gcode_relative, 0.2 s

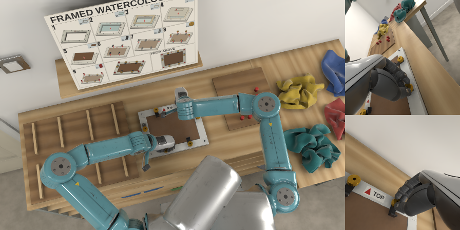R 587 -45 865, 0 1 -100, 97 -23 0, 6, tips 14 37 124, 24 57 125, 7 59 127. L 406 63 864, 0 1 -100, -18 98 1, 4, tips 13 -35 125, 24 -57 125, 6 -52 123. Base. Camera 65 119 2159, 35 -9 -93, -25 -97 0

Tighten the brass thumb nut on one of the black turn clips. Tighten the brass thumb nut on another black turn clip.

T1 G91 G1 X0.9 Y0.2 Z0.2 A-0.4 B-0.2 C-13.1 S5.3
T1 M100 (thumb) 1.1 0.0 -0.1
T1 M100 (middle) -0.3 -0.9 -0.8
T2 G91 G1 X0.7 Y-0.8 Z0.0 A-0.3 B-0.1 C-12.9 S11.9
T2 M100 (thumb) 1.0 0.4 -0.2
T2 M100 (middle) 0.0 -1.1 0.0
